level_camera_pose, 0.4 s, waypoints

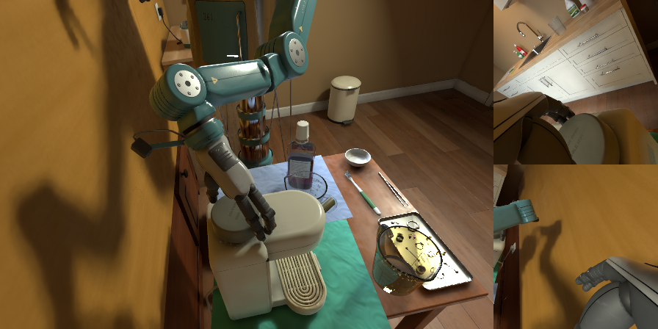R -186 62 685, 0 100 0, -58 0 -81, 96, tips 15 -12 123, 21 106 124, 4 106 125. L -52 357 282, 0 100 0, -74 0 67, 96, tips 15 14 122, 21 -107 123, 4 -108 124. Camera 632, -6 65 76, 100 9 0
R453516421500600500442500419096t500500500i500500500m500500500 L487589321500600500426500567096t500500500i500500500m500500500

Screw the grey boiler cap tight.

L487589321500600500428500569082t500496501i500507503m500513501
